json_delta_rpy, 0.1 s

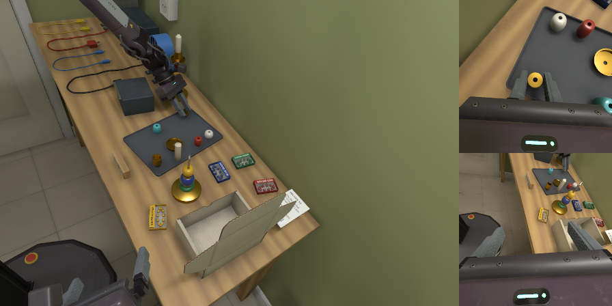R 354 -191 211, 10 82 -57, 91 16 38, 110. L 560 413 35, 49 -39 -78, -63 -78 0, 27. Base. Camera 434 -366 713, 27 61 -74, 96 -22 17

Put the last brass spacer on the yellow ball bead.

{"left": {"position": {"x": -2.2, "y": -9.3, "z": 16.0}, "rotation": {"roll": 0.1, "pitch": 0.0, "yaw": 0.5}, "grip": 0.19}}
